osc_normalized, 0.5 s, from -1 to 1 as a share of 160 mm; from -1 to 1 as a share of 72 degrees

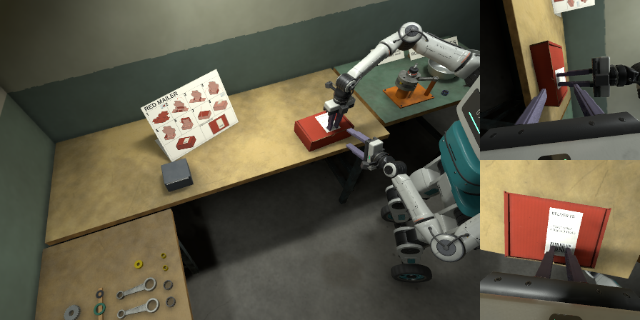R 545 -219 885, 0 0 -100, -87 -50 0, 26. L 483 -115 921, 48 -82 -31, 15 -26 95, 70. Base. Camera 791 756 1895, 14 -58 -80, -99 -14 -7

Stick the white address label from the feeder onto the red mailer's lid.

[-0.017, 0.028, 0.392, -0.001, -0.001, 0.000, -0.04, 0.000, 0.000, 0.000, 0.000, 0.000, 0.000, -0.10, 0.000, 0.000, 0.000]
